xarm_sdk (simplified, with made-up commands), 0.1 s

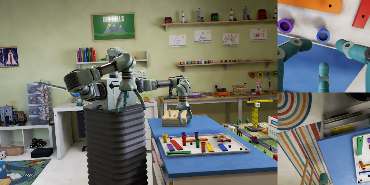R 443 -275 331, 0 0 -100, 0 100 0, 142, tips 0 -82 147, 71 41 147, -71 41 147. L 391 307 132, 0 0 -100, 4 -100 0, 44, tips 0 30 147, 26 -15 147, -26 -15 147. Base. Camera 1398 -1209 557, -68 72 -11, 73 68 -5
right.set_servo_cartesian([443.1, -275.0, 331.4, 180.0, -0.1, -180.0])
right.set_gripper_position(850)
right.move_thumb(0.0, -81.8, 146.7)
right.move_index(70.7, 40.8, 146.7)
right.move_middle(-70.7, 40.8, 146.7)
left.set_servo_cartesian([390.6, 307.3, 132.3, -180.0, 0.3, 2.1])
left.set_gripper_position(261)
left.move_thumb(0.0, 29.9, 146.6)
left.move_index(25.8, -14.9, 146.6)
left.move_middle(-25.9, -14.6, 146.8)
base.move(0.0, 0.0, 0.0)

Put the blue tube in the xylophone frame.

right.set_servo_cartesian([443.2, -275.2, 331.3, 180.0, -0.1, -180.0])
left.set_servo_cartesian([390.2, 308.3, 125.0, -180.0, -0.1, 2.1])
left.move_index(26.3, -14.7, 146.9)
left.move_middle(-26.3, -14.7, 146.9)
base.move(0.1, 0.0, 0.0)
